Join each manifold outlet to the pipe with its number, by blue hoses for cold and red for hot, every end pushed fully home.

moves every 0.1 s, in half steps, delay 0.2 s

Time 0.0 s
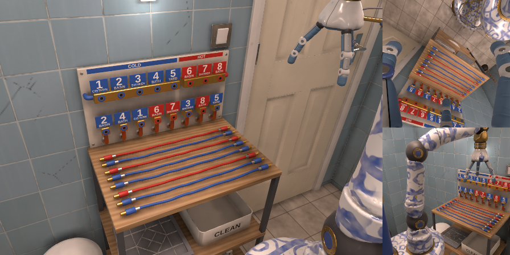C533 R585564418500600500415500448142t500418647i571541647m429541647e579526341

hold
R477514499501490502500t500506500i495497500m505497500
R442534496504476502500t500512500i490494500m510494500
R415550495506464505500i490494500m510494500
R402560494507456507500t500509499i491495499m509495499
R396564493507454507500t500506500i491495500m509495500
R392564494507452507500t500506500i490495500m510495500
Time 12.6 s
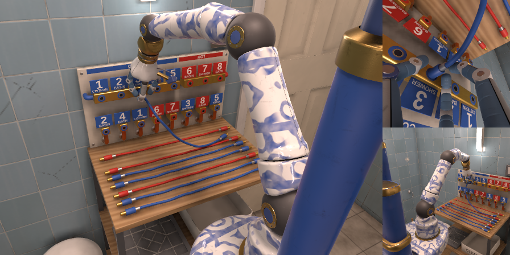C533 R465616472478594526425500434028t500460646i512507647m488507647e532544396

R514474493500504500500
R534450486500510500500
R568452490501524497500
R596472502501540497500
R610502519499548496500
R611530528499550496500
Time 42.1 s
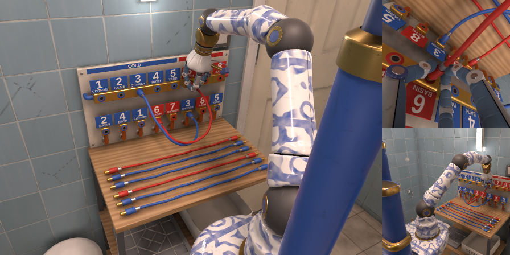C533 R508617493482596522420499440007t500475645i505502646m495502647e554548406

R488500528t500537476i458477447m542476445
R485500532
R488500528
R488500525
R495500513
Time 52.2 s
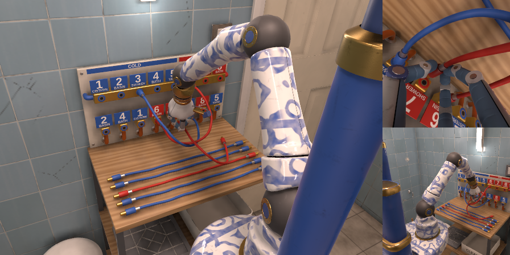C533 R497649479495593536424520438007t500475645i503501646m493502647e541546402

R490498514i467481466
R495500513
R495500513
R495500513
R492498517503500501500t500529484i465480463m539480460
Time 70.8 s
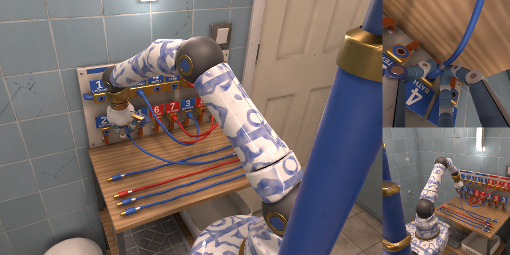C533 R450649464496594533423518439007t500475645i504501645m495501647e508556394

R487500531
R489500527i458477447m543476444
R490500524t500536477
R495500513
R499502503
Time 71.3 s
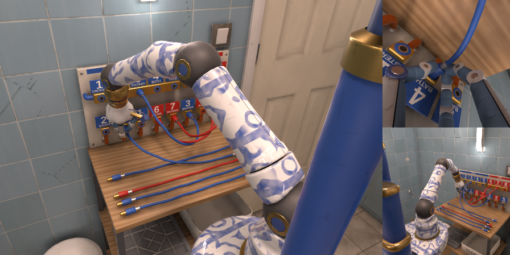C533 R449648465497595532423518439006t500477644i505502646m496503646e507559396

R503502498
R504500495
hold
R503500498
hold
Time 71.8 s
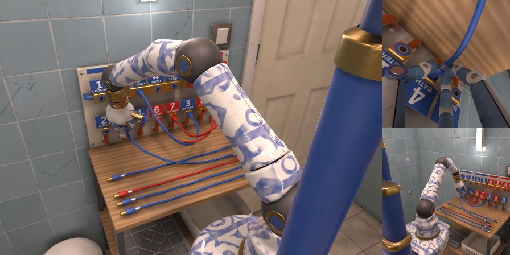C533 R450648465496594533423518438006t500476644i504501645m495502647e508556394

hold
Rt500502497i482490485m521489482
Rt500475499i508505502m493505500
hold
Rt500474498i507506502
Rt500495501
Rt500506503
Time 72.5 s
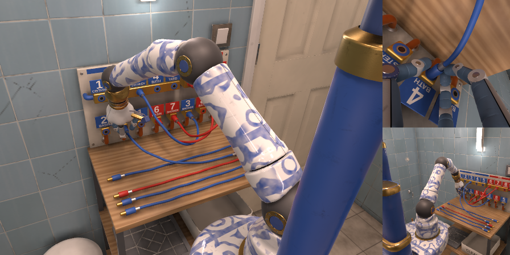C533 R450649465496594533423518438031t500453643i510505647m489506647e508556394

Rt500511504i501501500
R500500500
Rt500504501
hold
hold
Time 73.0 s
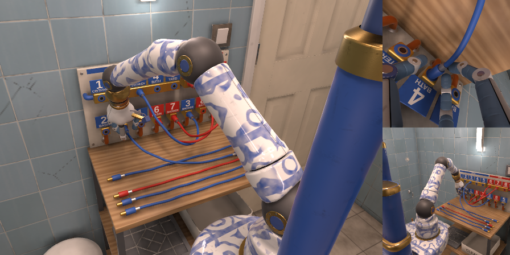C533 R450649465496594533423518438029t500460646i512507647m488507647e508556394

R501474480500502500500
R503450459500506500500
R519442432501518502500e517446440
R538450414499528503500e525436427
R560464408498532504500e539436425
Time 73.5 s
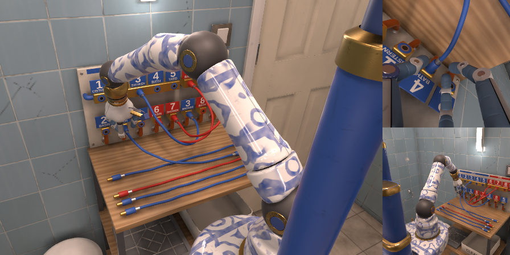C533 R453639454498594534418518446029t500461646i512507647m488507647e511549387

R579480414498532504500e549442433
R596492427497534502500
R607498444498534501500
R615504463498534501500
R620504474499534503500
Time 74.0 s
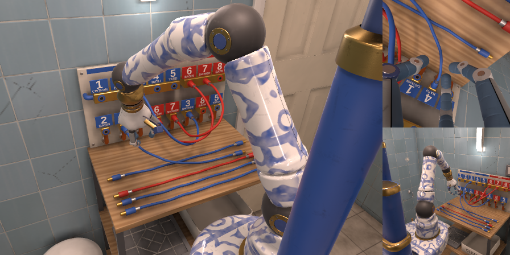C533 R474635436503594534406514470029t500461646i512507647m488507647e524534369

R622506487499534503500
R624506497499534503500
R627508508499534503500
R626508514499534503500
R623510520501534502500
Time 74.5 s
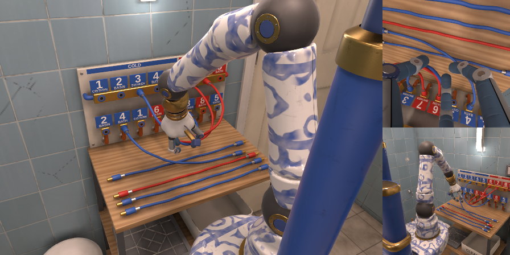C533 R510637433509594532400509503029t500461646i512507647m488507647e540528362

R621512529501534502500
R618514538501534502500
R615516547501534502500
R604520564503534501500
R590528582503534501500
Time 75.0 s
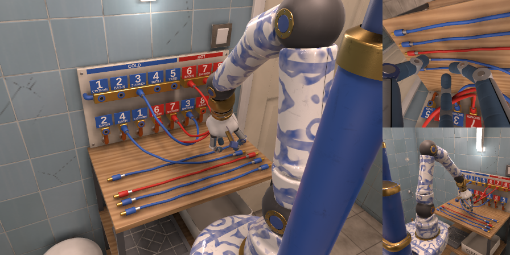C533 R539641440515595529405506531029t500461646i512507647m488507647e546527364

R554542596504532502500
R517550602504530502500
R483550585504524499500
R466542560503516501500
R471524529503508501500
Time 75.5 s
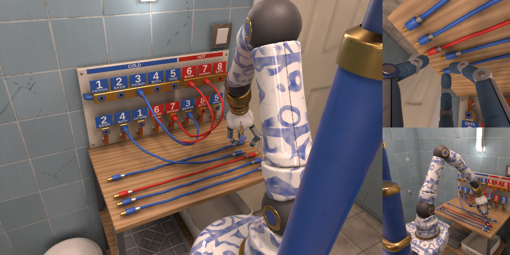C533 R549652465522594525418504557029t500461646i512507647m488507647e536537387

hold
R497500502
hold
R498504501t500502500i497499500m503498500
R502520499t500504500i496497500m505497500
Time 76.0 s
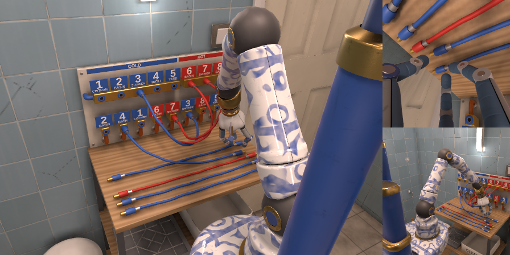C533 R547654467523594525420503559029t500461646i512507647m488507647e533540391

R502538499t500504500i496497500
R502550499t500504500i495497499m505497499
R501550497501500502500t500504500i495497499m505497499
R501538497t500504500i496498500
R502526499t500504500
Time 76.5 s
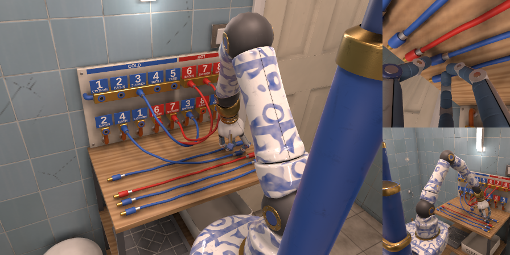C533 R547664467522594526419503559017t500466646i507504647m493503647e531545396

R502512499t500505500
Rt500502500m504500499
Rt500511496i487493491m518492489
R503502498500498500500t500522490i475485478m531485475
R509474482500490500500t500531484i466480465m540480461
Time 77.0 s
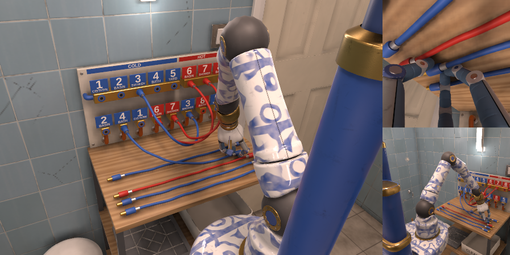C533 R547667467522594526419502559011t500472646i503502645m492501648e530546398

R516438460500480500500
R515406441500462500500t500523490i471484474m533484471
R505390433500446500500t500520491i473486477m531485474
R488382436500440500500t500523489i470484473m534484469
R469382441500440500500t500526487i468482468m537482465
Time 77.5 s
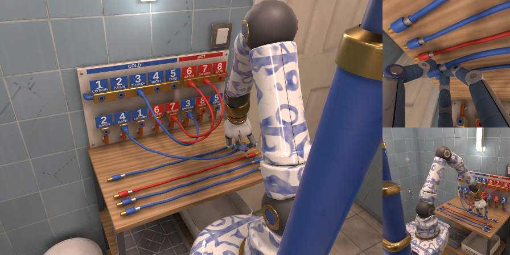C533 R549646454512594532405502530008t500473645i503501645m493500647e543532379

R445388455500442500500t500528486i466482466m538481462
R425396469498444501500
R406410487498446501500
R394422505498448501500
R386440525498452501500
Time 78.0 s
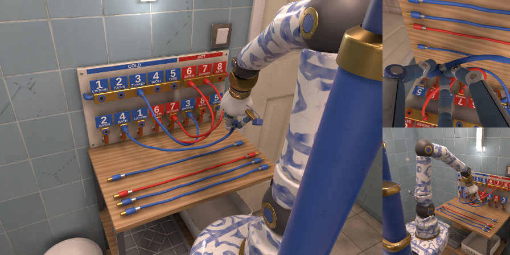C533 R533621445496594535401502484008t500474645i503501645m493500647e554525353

R382458540499456503500
R382474551499460503500
R381484560499462503500
R388502570499470503500
R397518573499476503500
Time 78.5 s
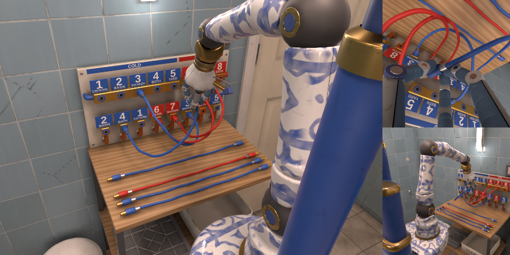C533 R502611456483594529415501447008t500474645i503501645m493500647e545528367

R420530567499484503500
R444532553502492503500e458534555
R471520529
hold
R498500501501500502500t500525488i469483470m536483466
